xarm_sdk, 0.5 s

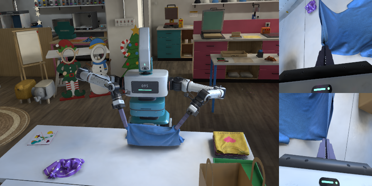R 500 -79 951, 38 34 -86, 91 0 41, 3. L 501 244 949, 32 -61 -72, -91 0 -41, 3. Base. Camera 1935 266 1725, -92 -16 -35, -15 99 -4
right.set_servo_cartesian([499.9, -79.2, 950.9, 154.4, -18.1, 98.7])
right.set_gripper_position(22)
left.set_servo_cartesian([500.9, 243.7, 948.7, -150.6, -34.1, -107.5])
left.set_gripper_position(20)
base.move(0.0, 0.0, 0.0)

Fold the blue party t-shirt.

right.set_servo_cartesian([491.8, -79.5, 950.5, 154.5, -18.2, 98.7])
right.set_gripper_position(40)
left.set_servo_cartesian([492.9, 243.7, 948.8, -150.7, -34.1, -107.6])
left.set_gripper_position(29)
base.move(8.4, 0.0, 0.1)
